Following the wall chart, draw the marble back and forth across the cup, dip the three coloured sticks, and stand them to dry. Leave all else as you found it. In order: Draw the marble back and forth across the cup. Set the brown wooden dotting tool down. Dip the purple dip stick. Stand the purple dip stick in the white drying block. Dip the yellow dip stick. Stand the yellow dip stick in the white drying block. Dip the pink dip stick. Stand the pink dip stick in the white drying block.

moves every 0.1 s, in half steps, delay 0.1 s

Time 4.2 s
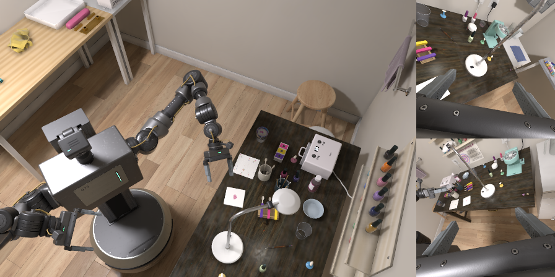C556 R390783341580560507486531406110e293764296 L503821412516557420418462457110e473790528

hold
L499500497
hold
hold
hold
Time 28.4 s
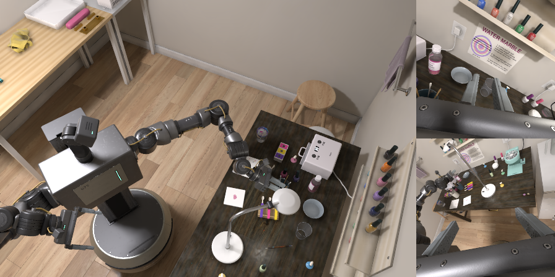C556 R391783342580560508487531406110e293763296 L575836406588531464471476408026e502810496

B496500528
R502500502 L500500504 B495500535
B494500541
B493500548
L500500502 B492500554
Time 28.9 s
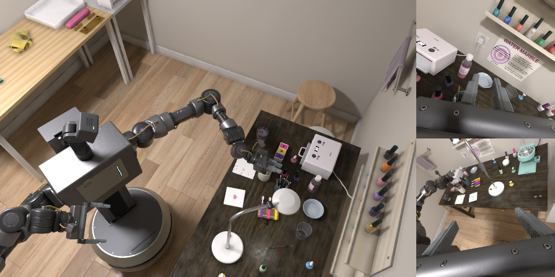C556 R400783349578560517498531405110e307763292 L575836435591531475482476405026e492810514

B491500559
B490499564
L499498502 B489499569
B489499575
L499498504 B489499577
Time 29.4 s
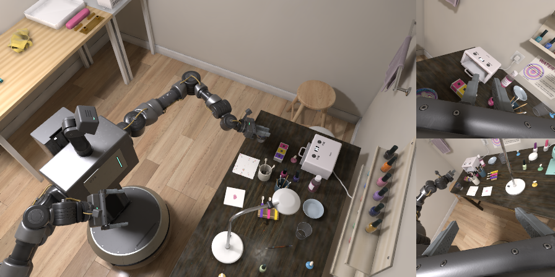C556 R414783365572560535520531407110e335763289 L564836490595532496505476403026e467810546

B488499580
R500500500 B487499584
B487499585
B487499586
B487499587
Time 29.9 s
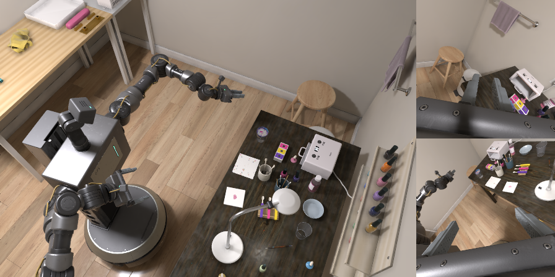C556 R426783391559560555547531417110e373763294 L532836555592531525533475409026e423810579

B487499587
B487499587
B487499585
L500500500500498500500 B487499586
B488499581
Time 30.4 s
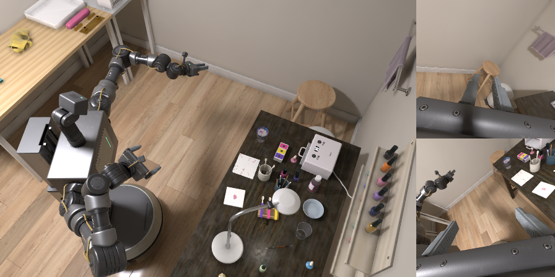C556 R430783420538560570570531436110e410763312 L480836609579531552560475424026e368810598

B488499579
B489499576
L499498498 B490499572
L499498498 B490499566
B490499561
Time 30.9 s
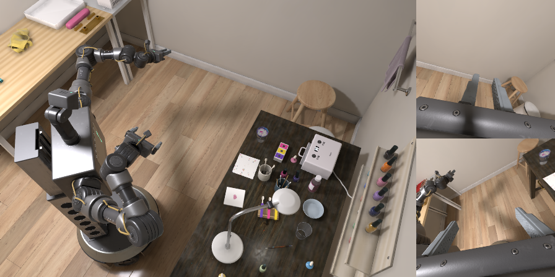C556 R425783446518560578585530457110e437763337 L422836641562532572579475444026e317810600

L501498498 B491499556
R500500498 B493499550
L502500500 B494499545
L504500499 B495499537
R502500498 B495499530
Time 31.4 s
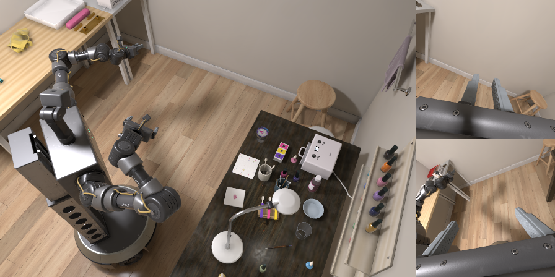C556 R419783462503560580592531474110e451763358 L379836653547531582588475459026e282810592

B496499523
L502500498 B498499516
R500500498 L504500498500502500500 B499499509
B502499502
B508499494
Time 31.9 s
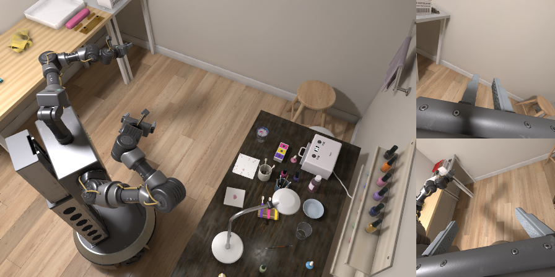C556 R416783466498560580593531480110e455763367 L364836655542532585590475464026e269810588

B516499486
B525499480
B534499475
R506502500 L506502502 B543499469
B550498462
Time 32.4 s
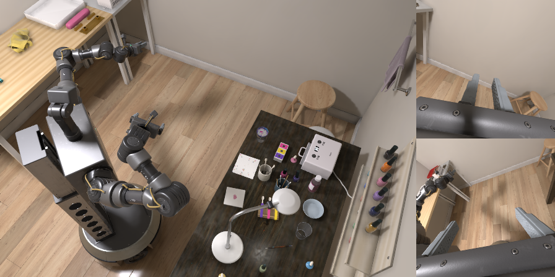C556 R428783465504559580591530473110e459763363 L392836657549531581587475457026e287810596

B555498456
L506500497 B560497450
B565497446
B569496443
B573496440
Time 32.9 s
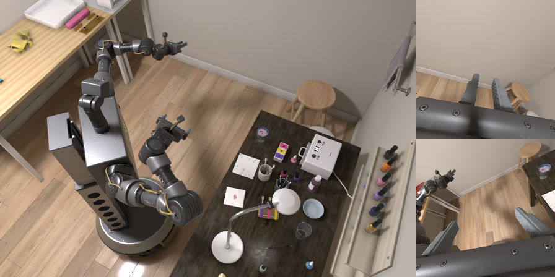C556 R459783460518560578585530457110e470764354 L458836655563531571578475442026e342811613

B573496439
B572496441
B572496440
B569496441
B566496444
